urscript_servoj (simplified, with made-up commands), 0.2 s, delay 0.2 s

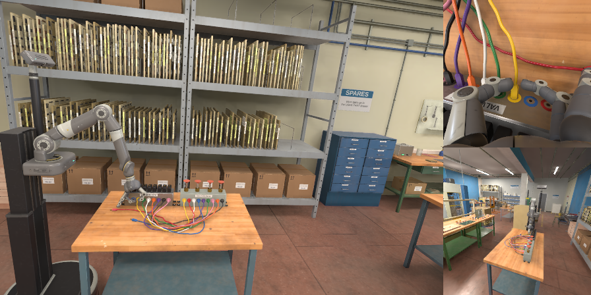R joints -5 52 -1 113 124 -3 64, 596 30 57, 24 -3 -97, -97 3 -24, 13, tips 0 -19 158, 30 123 158, 0 17 160, -30 121 161. Torso joints 978. Base. Camera 863 -1673 925, 18 95 -24, 98 -17 8
servoj([-0.0914, 0.8994, -0.0108, 1.9728, 2.1634, -0.0606, 1.1179])
rq_move(234)
set_thumb([0.000, -0.019, 0.158])
set_index([0.030, 0.123, 0.158])
set_middle([0.000, 0.017, 0.160])
set_ring([-0.030, 0.121, 0.161])
set_torso([0.978])
set_base([0.000, 0.000, 0.0000])

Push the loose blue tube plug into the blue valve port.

servoj([0.1389, 0.8100, 0.1758, 2.0271, 2.1470, -0.1792, 0.9955])
rq_move(227)
set_thumb([0.000, -0.021, 0.158])
set_index([0.030, 0.125, 0.157])
set_middle([0.000, 0.019, 0.160])
set_ring([-0.030, 0.125, 0.157])
set_base([0.000, 0.000, 0.0001])
